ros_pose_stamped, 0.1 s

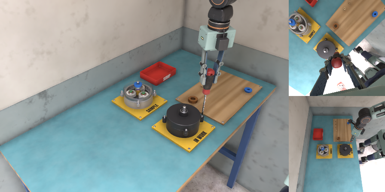R 445 32 1100, 1 1 -100, -53 -85 -1, 31. Base. Camera 83 720 1583, 56 -57 -60, -72 -70 -1
pose: {position: {x: 0.4446, y: 0.0316, z: 1.0998}, orientation: {x: -0.962, y: 0.274, z: -0.002, w: 0.005}}
gripper: {position: 0.0308}
base: {forward: 0.0000, left: 0.0000, turn_left: 0.000}

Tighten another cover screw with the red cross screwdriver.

pose: {position: {x: 0.4456, y: 0.0330, z: 1.1000}, orientation: {x: -1.000, y: 0.026, z: -0.003, w: 0.004}}
gripper: {position: 0.0000}
